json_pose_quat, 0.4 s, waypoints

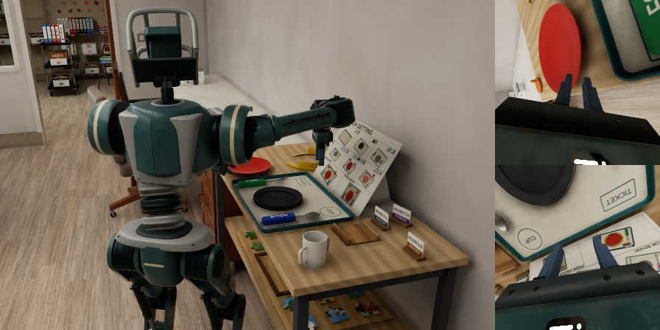R 473 -428 948, 1 -1 -100, 97 26 0, 54. L 554 -43 848, 74 -21 -64, -62 18 -77, 20. Base. Camera -1231 -550 1562, 91 22 -35, 23 -97 -1
{"right": {"position": [0.473, -0.428, 0.948], "rotation": [0.004, 0.609, 0.793, -0.001], "gripper": 0.054}, "left": {"position": [0.554, -0.043, 0.848], "rotation": [0.255, -0.546, 0.723, -0.337], "gripper": 0.020}, "base": [0.000, 0.000, 0.000]}

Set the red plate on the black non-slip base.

{"left": {"position": [0.585, -0.052, 0.824]}}
